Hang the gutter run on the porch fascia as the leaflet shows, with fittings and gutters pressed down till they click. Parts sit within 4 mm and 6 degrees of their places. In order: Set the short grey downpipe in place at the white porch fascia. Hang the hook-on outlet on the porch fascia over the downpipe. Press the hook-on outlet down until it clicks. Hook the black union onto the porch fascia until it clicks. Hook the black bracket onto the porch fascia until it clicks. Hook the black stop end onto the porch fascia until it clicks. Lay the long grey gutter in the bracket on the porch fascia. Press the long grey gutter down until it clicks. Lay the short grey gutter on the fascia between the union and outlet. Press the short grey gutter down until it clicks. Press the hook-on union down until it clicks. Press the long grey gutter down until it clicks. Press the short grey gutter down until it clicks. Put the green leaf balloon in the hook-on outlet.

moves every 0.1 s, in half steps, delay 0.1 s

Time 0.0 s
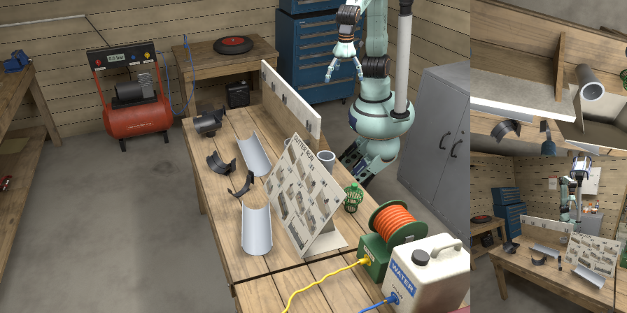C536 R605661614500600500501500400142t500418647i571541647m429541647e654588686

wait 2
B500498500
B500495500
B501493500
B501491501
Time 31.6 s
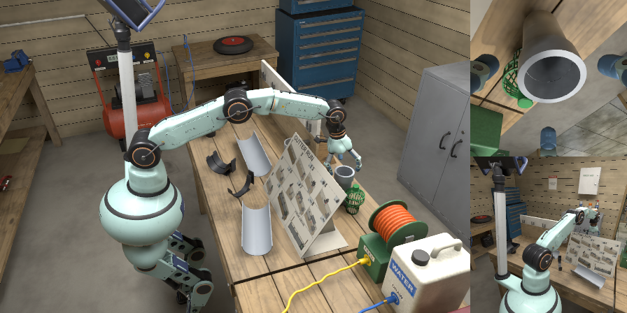C536 R594724531522597500588480543099t500442647i549529647m450529647e494648527

R510544499
R508534498
R504520501
R502506501
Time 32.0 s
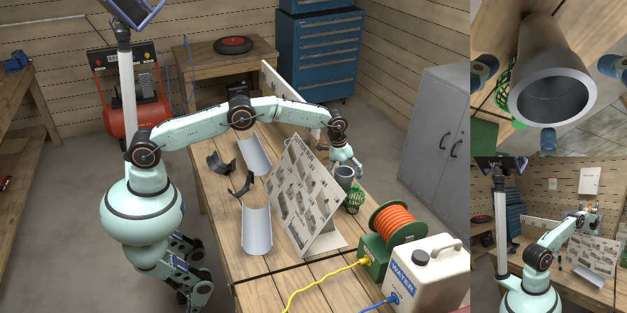C536 R596731531523597500588480543099t500442647i549529647m450529647e496653527

hold
hold
Rt500506500i496498500m504498500
hold
Ri496498500
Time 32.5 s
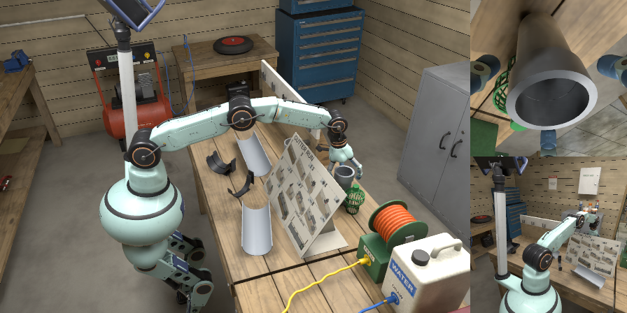C536 R596731531523597500588480543093t500447647i547527647m452527647e496653527

Ri496497500m504498500
Ri496497500m504498500
Rt500502500i496497500m504498500
Rt500504500i496498500m504498500
Rt500504500i496498500m504498500
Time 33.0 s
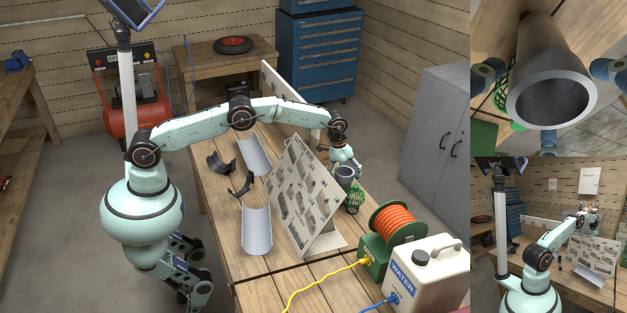C536 R595731531523597500588480543084t500449647i542524647m457525647e496653527

Rt500505500i496498500m504498500
Rt500505500i496498500m504497500
Rt500505500i499500500m504497500
Rt500501500i498499500m501499500
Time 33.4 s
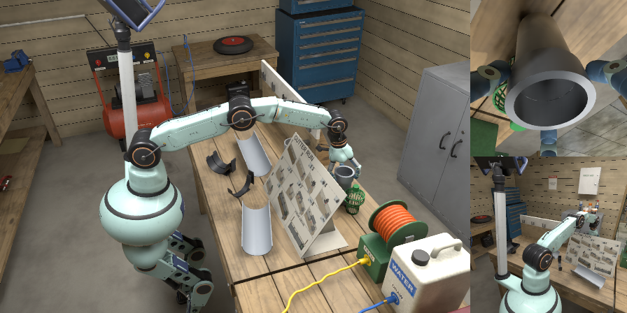C536 R595731531523597500588480543076t500455647i540523647m460523647e496653527

Rt500511498i485491497m514492497
Rt500522495i472483491m528484491
R500498500t500529491i464479485m536480485
R497484508
R493468514m534481486
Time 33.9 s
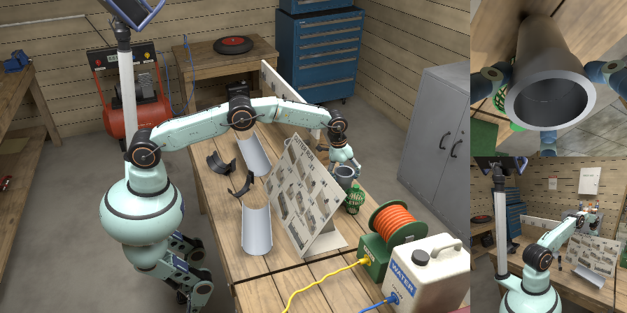C536 R595731531522597500588480543071t500456646i538521646m462522646e496652527

R488450521
R485436526502498501500
R481420533
R477412535500496500500
